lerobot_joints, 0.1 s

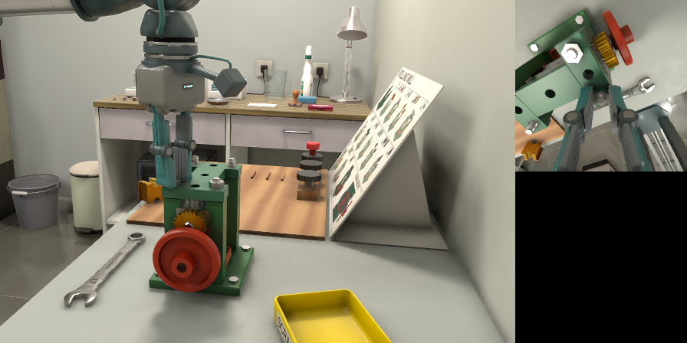R joints 0 94 120 120 0 -94 26, 750 -3 161, 0 0 -100, -44 -90 0, 16. Torso joints 653. Base. Camera 931 -569 336, -13 95 -28, 99 14 3
{"j1.pos": 0.2, "j2.pos": 93.8, "j3.pos": 120.2, "j4.pos": 120.2, "j5.pos": 0.0, "j6.pos": -93.7, "j7.pos": 25.9, "grip.pos": 17, "t1.pos": 652.6, "forward.pos": 0.0, "left.pos": 0.0, "turn_left.pos": 0.0}

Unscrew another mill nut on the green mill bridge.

{"j1.pos": 0.2, "j2.pos": 93.9, "j3.pos": 120.3, "j4.pos": 120.3, "j5.pos": 0.0, "j6.pos": -93.7, "j7.pos": -8.1, "grip.pos": 0, "t1.pos": 652.6, "forward.pos": 0.0, "left.pos": 0.0, "turn_left.pos": 0.0}
